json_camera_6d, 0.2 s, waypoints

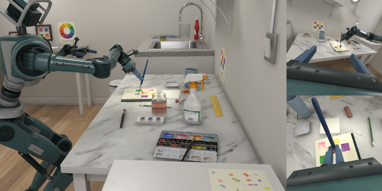R -13 -101 1614, 67 72 20, -5 31 -95, 9. L -374 -293 1933, 84 20 -50, -53 26 -80, 110. Base. Camera 507, -3 -95 -31
{"right": {"position": [-0.013, -0.101, 1.614], "rotation": [0.743, -0.626, -0.236, -0.045, 0.306, -0.951], "gripper": 0.009}, "left": {"position": [-0.374, -0.293, 1.933], "rotation": [0.034, -0.943, -0.331, -0.535, 0.263, -0.803], "gripper": 0.110}, "base": [0.000, 0.000, 0.000]}

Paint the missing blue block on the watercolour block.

{"right": {"position": [-0.003, -0.101, 1.613], "rotation": [0.741, -0.628, -0.238, -0.045, 0.306, -0.951], "gripper": 0.000}, "left": {"position": [-0.374, -0.293, 1.933], "rotation": [0.034, -0.943, -0.331, -0.535, 0.263, -0.803], "gripper": 0.110}, "base": [0.000, 0.000, 0.000]}
